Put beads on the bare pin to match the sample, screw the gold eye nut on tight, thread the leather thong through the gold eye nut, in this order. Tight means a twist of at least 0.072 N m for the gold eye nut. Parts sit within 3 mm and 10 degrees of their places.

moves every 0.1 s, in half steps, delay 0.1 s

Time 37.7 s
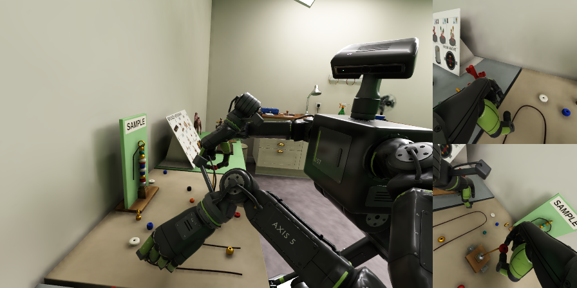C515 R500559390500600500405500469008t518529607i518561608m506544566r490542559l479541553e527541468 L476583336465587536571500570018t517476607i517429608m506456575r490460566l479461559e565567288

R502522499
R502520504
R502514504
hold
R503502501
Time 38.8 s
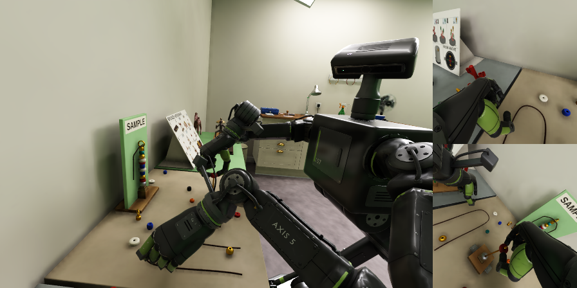C515 R500565389500600499405500469008t518529607i518561608m506544566r490542559l479541553e528544469 L476583336465587536571500570018t517476607i517429608m506456575r490460566l479461559e565567289

R500518504470500491500
R500522504465500490500
R500524504465500490500
R500528504465500490500
R502532504467500490500e534550538
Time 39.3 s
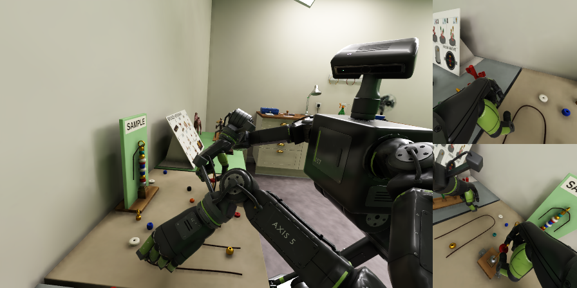C515 R500570389509596473405500469008t518529607i518561608m506544566r490542559l479541553e533556478 L476583336465587536571500570018t517476607i517429608m506456575r490460566l479461559e565567289

R502546504476500493500e533546532
R501560502484500495500e533546523
R501570502
R501568502t499501499m500500501
R501550502t499500500i500499500m500500501
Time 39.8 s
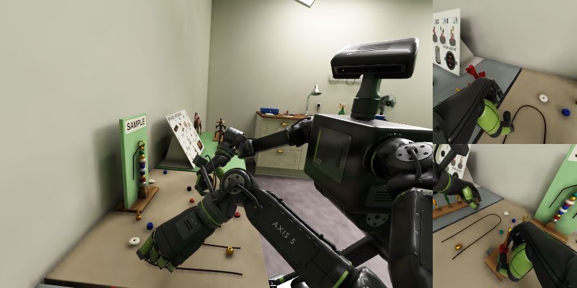C515 R500584389515588456405500469008t518529607i518561608m506544566r490542559l479541553e541569485 L476583336465587536571500570018t517476607i517429608m506456575r490460566l479461559e565567288

R501528502t500499500i500501500m500500499
R501510502t500497501i500503500m500500499
Rt500495500i500505499
Rt499492500i499510499m500500504r500499503l500499502
Rt500496499m500500506r500498503
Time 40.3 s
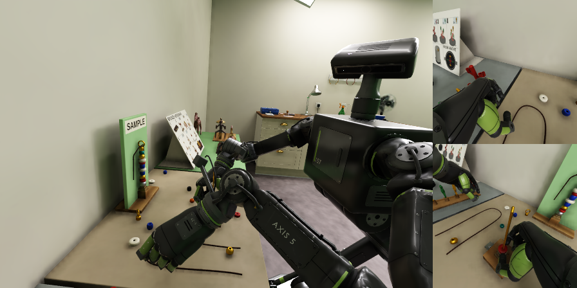C515 R500592389514589456405500469013t517526608i518564608m506544566r490542559l479541553e544572486 L476583336465587536571500570018t517476607i517429608m506456575r490460566l479461559e565567289

Rt499499499i499505500m500500506r500498504
Rt500501499m500500504r500499503l500500502
Rm500500503
R502496499r500500502l500500502
Rr500500502l500500502
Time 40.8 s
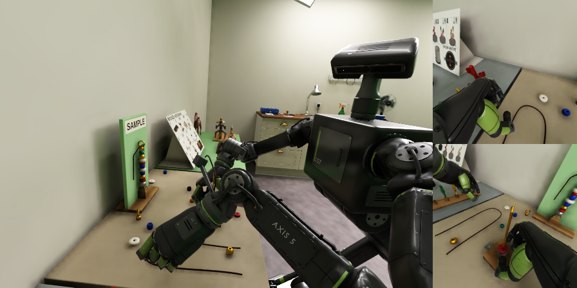C515 R500592389514589456405500469020t517522606i517572608m506543574r490540564l478540557e544572486 L476583336465587536571500570018t517476607i517429608m506456575r490460566l479461559e565567289

hold
hold
R499496510
R497492520l501499501
R498486538
R503484551
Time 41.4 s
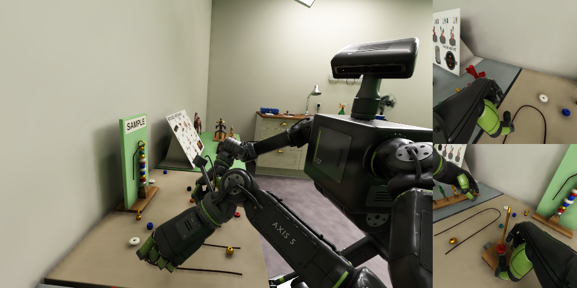C515 R500591390514589456405500469020t517522606i517572608m506544574r490540566l478540559e544572487 L476583336465587536571500570018t517476607i517429608m506456575r490460566l479461559e565567289

R522490561
R542498564
R559506566503498501500
R572512566e560484572
R576514565503498501500
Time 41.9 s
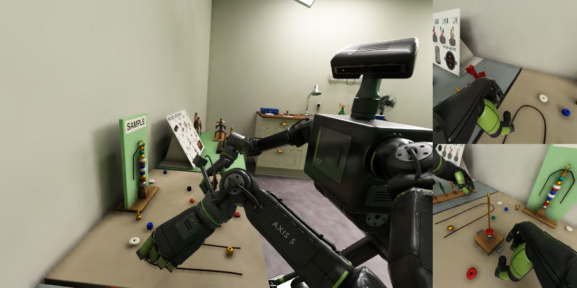C515 R507590406514589457405500469020t517522606i517572608m506544574r490540566l479539559e553570502 L476583336465587536571500570018t517476607i517429608m506456575r490460566l479461559e565567288

R576514564504498500500
R571516555504498500500
R564520543503498501500
R547520527
R531516515
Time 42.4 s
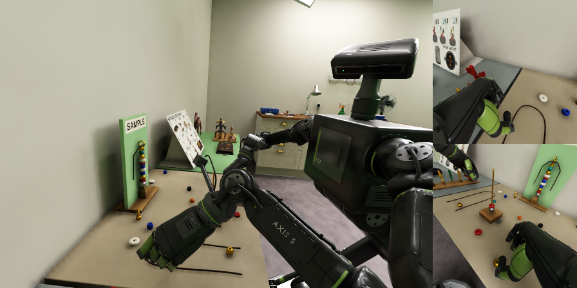C515 R526594422514590459405500467020t517522606i517572608m506544574r490540566l479539559e571564519 L476583336465587536571500570018t517476607i517429608m506456575r490460566l479461559e565567289

R515508506
R504502503502500499500
hold
hold
R502498499
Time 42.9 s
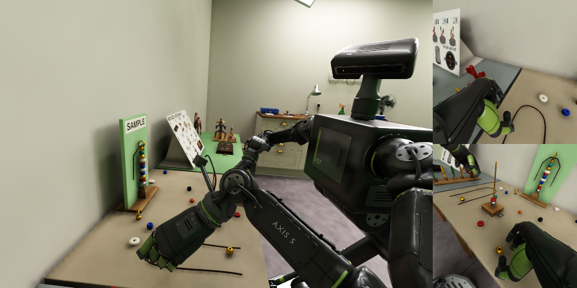C515 R530597424514591460406500467020t517522606i517572608m506544574r490540566l479539559e575562522 L476583336465587536571500570018t517476607i517429608m506456575r490460566l479461559e565567289

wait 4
R500500500
hold
hold
R502500499
hold
hold
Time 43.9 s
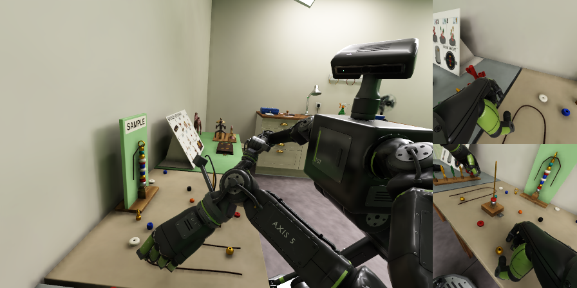C515 R529597424514591460406500467020t517522606i517572608m506544574r490540566l479539559e575563522 L476583336465587536571500570018t517476607i517429608m506456575r490460566l479461559e565567289

R502504499
R503510496t500505500i500495500
R504518491
R504524486i500495500
R505522488i500495500
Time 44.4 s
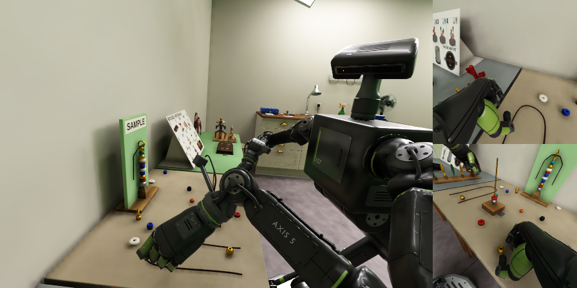C515 R530599423514591460406500467015t517525606i517568608m506544574r490540566l479539559e575564521 L476583336465587536571500570018t517476607i517429608m506456575r490460566l479461559e565567289

R505514493t500501500i500495500
R503506496t501502500i501495500
Rt501503500i501495500
Rt500504500i500495500
Rt499500500i500499500
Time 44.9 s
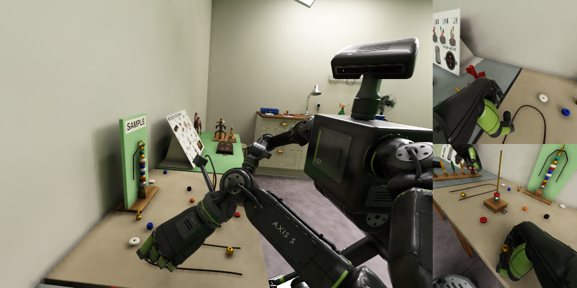C515 R530603421514591460406500467009t518529606i518562608m506544574r490540566l479539559e575567519 L476583336465587536571500570018t517476607i517429608m506456575r490460566l479461559e565567289

Rt499501499i500498498m500500499
Rt500504498i501496497m500500497r500500498l500500498
R503498501t500505498i501495497r500500497
R502490499m500500497l501500497
R499476498t500503499i501495499m500500497r500500497
